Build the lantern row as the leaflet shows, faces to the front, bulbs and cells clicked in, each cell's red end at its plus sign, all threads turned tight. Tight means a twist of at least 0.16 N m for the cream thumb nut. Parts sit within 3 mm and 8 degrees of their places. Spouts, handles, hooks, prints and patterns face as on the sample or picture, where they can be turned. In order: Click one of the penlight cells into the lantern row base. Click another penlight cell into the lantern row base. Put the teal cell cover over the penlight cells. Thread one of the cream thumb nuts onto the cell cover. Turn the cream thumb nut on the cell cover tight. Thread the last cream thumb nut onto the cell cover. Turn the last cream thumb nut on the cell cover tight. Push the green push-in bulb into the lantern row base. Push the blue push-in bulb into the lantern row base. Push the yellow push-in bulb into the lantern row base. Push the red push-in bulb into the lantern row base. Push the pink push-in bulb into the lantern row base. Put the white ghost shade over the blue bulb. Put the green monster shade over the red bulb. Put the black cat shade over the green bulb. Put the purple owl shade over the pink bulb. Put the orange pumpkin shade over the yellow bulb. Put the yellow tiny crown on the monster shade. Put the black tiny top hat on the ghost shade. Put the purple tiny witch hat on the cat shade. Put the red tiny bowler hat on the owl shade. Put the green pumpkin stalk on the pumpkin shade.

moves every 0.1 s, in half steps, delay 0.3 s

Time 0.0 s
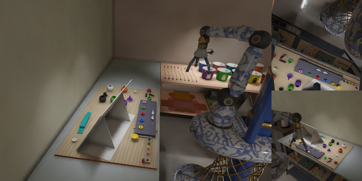C528 R613611556500600500484500401142t500418647i571541647m429541647e657543488

hold
R500494500
R500480500e500482500
R500464500e500464500
R500456500e500456500
R500458500e500458500
R500468500e500462500
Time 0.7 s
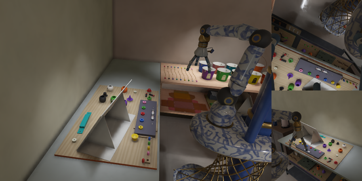C528 R613606556500600501485500401142t500418647i571541647m429541647e657539487

R500484500e500478500
hold
hold
hold
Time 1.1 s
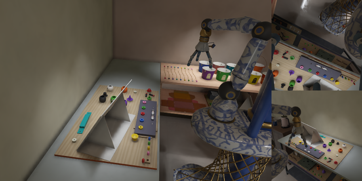C528 R613600556500600500485500401142t500418647i571541647m429541647e657532488

hold
B502501500
B507506501
R498500499 B516514501
B525522502
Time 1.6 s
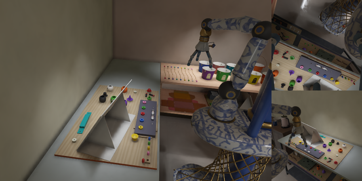C528 R613600556500600500485500401142t500418647i571541647m429541647e656532487

B533529503
B538533504
B543537504
B545540504
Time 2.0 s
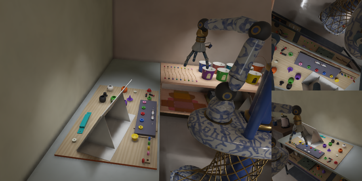C528 R601600549500600500485500401142t500418647i571541647m429541647e645532480

B546541504
B546540504
B543537503
B539534503
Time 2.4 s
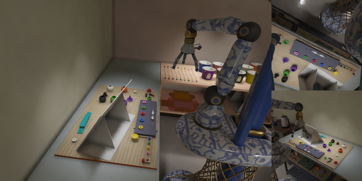C528 R578600534500600500486500401142t500418647i571541647m429541647e624532466

B533529503
B526522502
B517515501
B508507501
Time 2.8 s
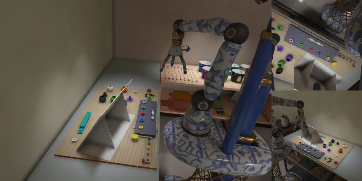C528 R558600521500600501487501401142t500418647i571541647m429541647e605532454

hold
hold
hold
hold
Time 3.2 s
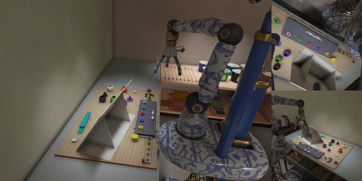C528 R553600518500600501488501401142t500418647i571541647m429541647e599532450

R485500487500498500500t500504500i497498500m503498500
R468502474500494500500t500509500i492495500m508495500
R448504456501492498500t500512500i490494500m510494500
R433504444501490498500t500510500i491495500m509495500
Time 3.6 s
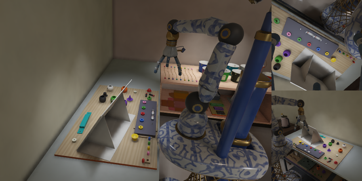C528 R553600518500600500488500401142t500418647i571541647m429541647e600532451

R420506436499486498500t500507500i491495500m509495500
R415506433498486499500t500505500i491495500m509495500
R414506430498486499500t500505500i497498500m503498500
R414506428498486499500t500506500i497498500m503498500
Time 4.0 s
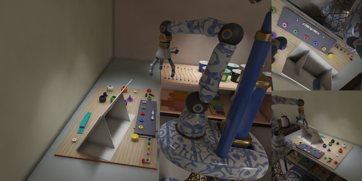C528 R538601506502600501496501400117t500433647i558533647m442533647e598532451

R414506428498486499500t500501500i496498500m504498500
R414506430498486499500t500511501i479488499m521488499
R414506430498486499500t500501500i498499500m502499500
R412506429498486499500t500503500i498499500m502499500
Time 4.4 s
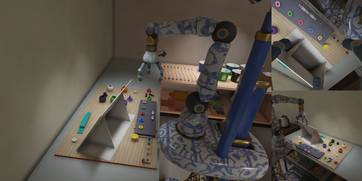C528 R522602492503600501506501400106t500439647i553530647m447530647e592531452

R411508433498484499500t500498499i509505500m491505500
R410510437498484501500m495503499
R406516449498484501500
R405524469498484499500
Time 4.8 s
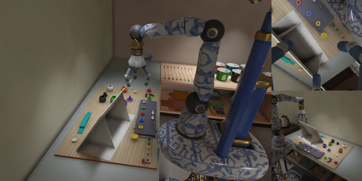C528 R501604475505600501518500402093t500443647i546526647m454526647e576530451

R419526521498484499500
R443524571498484499500
R461510601498484501500
R469498610498484501500
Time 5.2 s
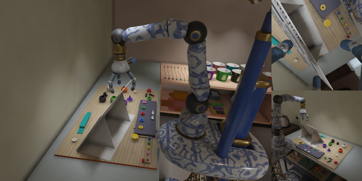C528 R482608469506600501530499405100t500442647i550529647m450529646e557533449

R477490612500486500500
R481486613500486500500
R481482611500486500500
R480482609500486500500
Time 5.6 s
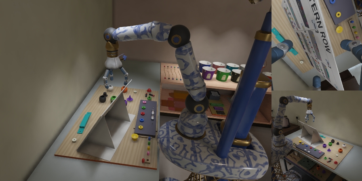C528 R475609491507600500541497409100t500442647i550529647m450529646e543539456

R482484601501488498500
R483490589500490500500
R490504559500494500500
R496518528500496500500
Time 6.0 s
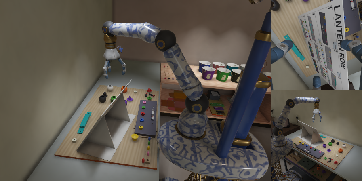C528 R471605515508600500550496413100t500442647i550529647m450529646e532548468

R500514508
hold
R500500500
hold
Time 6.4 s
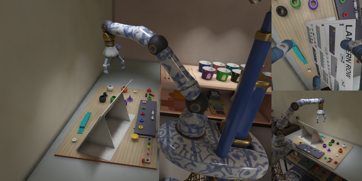C528 R469607523508600499553495415100t500442647i550529647m450529646e528553474

R502502501502502501500t500505500i499499499m503498500
R509508511502510501500t500510500i494497499m508496500
R519516520502518501500t500513500i490495500m511494500
R530528535502530501500t500508500i489494500m511494500
R541538547504542501500t500506500i489494500m510494500
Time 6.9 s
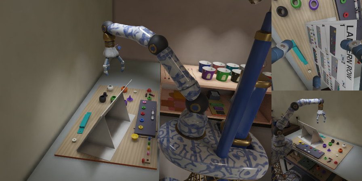C528 R469607523508600500553496415098t500443647i550529647m451528646e529553474

R550548558504552501500t500509500i490494500m510494500e506498508
R557554564504558501500t500512500i490494500m510494500
R560556567506562502500t500512500i490494500m510494500
R562556569506562500500t500503500i499499500m501499500
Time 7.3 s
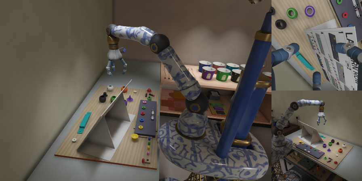C528 R477615532507600500528498404069t500456647i537521647m464521646e531552476

R562556567506562500500t500510497i488493496m512493496
R560558569504562501500t500503500i498499500m502499500
R562558569504562501500t500504501i497498501m502499501
R560558569506562502500t500505498i493496498m507496498
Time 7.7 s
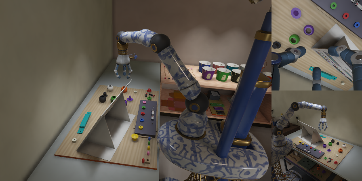C528 R490627547507600500482501402048t500468647i528516646m473516646e532554481

R560558569506562502500t500520491i475486487m525486487
R562558569503562503500t500499501i501500501m499501501
R562556569503562503500e500544550
R560556569504562501500e500550550
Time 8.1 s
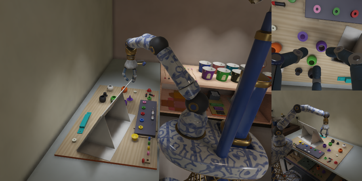C528 R503640562505600500439503421029t500476645i520511645m481511644e532560490

R560558569502562501500e508554554
R562558569501560502500t500499500
R562558569503560503500
R557556564504558501500
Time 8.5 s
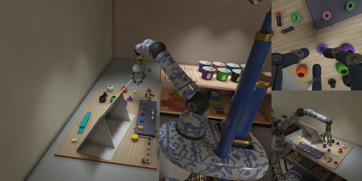C528 R516652577504600499410503457035t500474647i522512646m478513646e532571502

R547556553502548501500
R533558538501534502500
R517550519501518502500
R505538505502506501500
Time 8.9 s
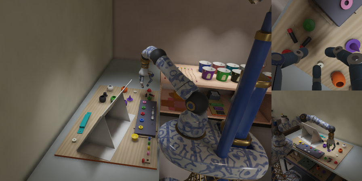C528 R528665591502600499400502500037t500473647i523513647m477513647e538584514

R500520500
R500506500
hold
hold
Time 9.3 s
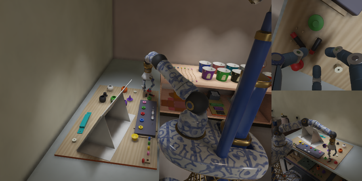C528 R532675595501600499401501512037t500473647i523513647m477513647e539589517

R500516500t500501500i499500500m501499500
R498534499502500501500t500505498i494497498m505497498
R498542499t500501500i499500500m501500500
R498540499501502502500
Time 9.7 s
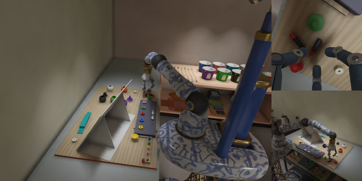C528 R532675595501600500401501512037t500473647i523513647m477513647e539589517

R500530500t500499501m498501501
R499518502502500501500
R500508500
hold
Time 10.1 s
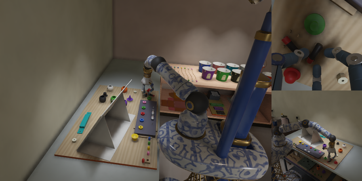C528 R531685595500600500401500513034t500475647i522512647m479513646e539593519

hold
Rt500503500i498499500m502498500
Rt500506500i496498500m504497500
Ri496497500m504497500
Rt500506500i496497500m505498500
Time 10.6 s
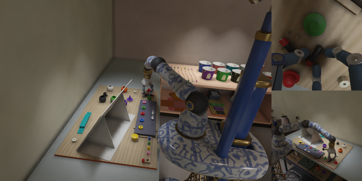C528 R531686595500600501401500512034t500475647i522513647m478513647e538594519

Rt500505500i495497500m505498500
Rt500505500i495498500m505498500
Rt500500499i499500500m505497500
Rt500500499m505496499
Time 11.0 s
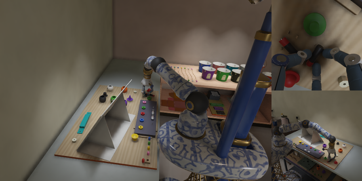C528 R531686595500600501401500512022t500482647i517510647m483510647e538594519

Rm505496499
Rm506496499
hold
Rm506496499
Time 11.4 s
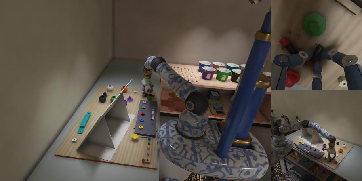C528 R531686595500600501401500512018t500482647i515509647m487508647e538594519

Rm507495499
Rt500502499i498499499m504497497
Rt500506498i493496497m509494494
Rt500510496i488493494m513491491
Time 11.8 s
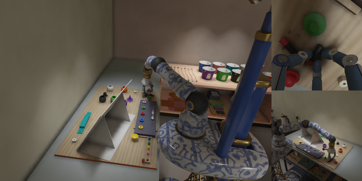C528 R531686595500600501401500512017t500482647i516509647m489507649e538594519

Rt500512494i488492493m515490490
Rt500511495
Rt500511495
Ri494494496
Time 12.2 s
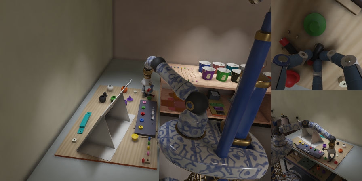C528 R531686595500600501401500512010t500483647i510506644m492507647e538594519

Rm511489492
R500496500
R500482500
R501462498e494482492
R502440486
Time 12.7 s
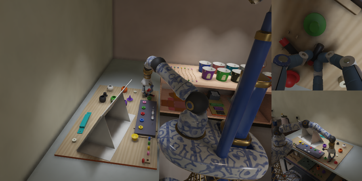C528 R531686595500600501401500512007t500483646i508506644m494507646e538594519

R501432467
R503446437
R509470409
R510488397
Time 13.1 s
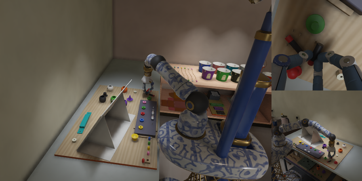C528 R532676593500600501401500512007t500483646i508506644m495506646e537584514

R509496393e482432431
R509500393t500512495i494493496m509489493
R509500393
R511500393
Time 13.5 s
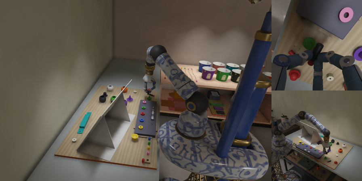C528 R534671574500600502401499512007t500483646i508506644m495506646e533567499

R511500393
R509500394e509456438
R509500394e511460439
R511502403
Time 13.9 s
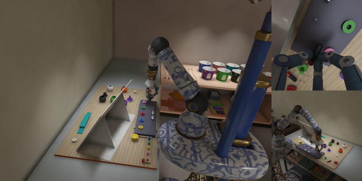C528 R536671551500600502401499513007t500483647i508506644m495506646e535554486

R509506417
R506516450
R502524478t500512494i494493495m508488493
R502518494
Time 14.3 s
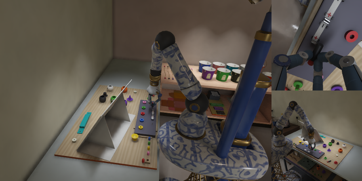C528 R538671530500600502401499513007t500483647i508506644m495506646e538546474

R501506498
hold
hold
R499504504498508499500
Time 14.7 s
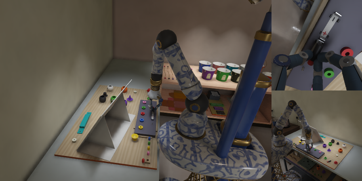C528 R539675525500600501401500513007t500483647i508506644m494506646e538547475

R500510506500514500500
R498514506500510500500
R499512502500504500500
R500512500
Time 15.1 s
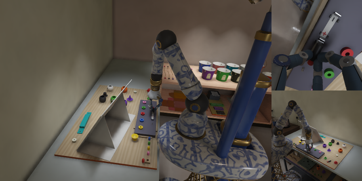C528 R539675525500600501401500516007t500483647i508506644m494506646e537548476

R500512500i495492496m508488494
R500512500
R500512500
R500512500
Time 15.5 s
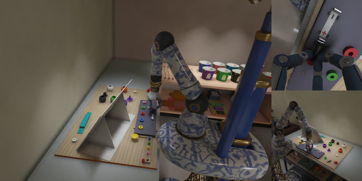C528 R539678526500600501402500520007t500483647i508506644m494506646e536549478

R500516500
R500518500
R500520500t500512495i493495496m512490491
hold
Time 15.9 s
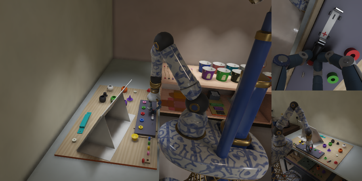C528 R539680526500600501402500520007t500483646i508505644m495506646e535550479

hold
hold
R500506500
R500500500t500509497i495496497m508492495
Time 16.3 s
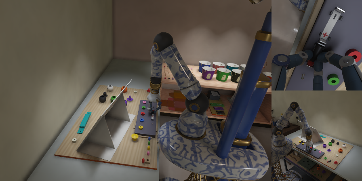C528 R539681526500600501402500520006t500483646i508505643m496506645e535551480

R498498499t500503499i498499499m503497498
R498498499t500499500i501500500m500500499
R500496500m499500500
R500494500t500498499i502501499m499501499
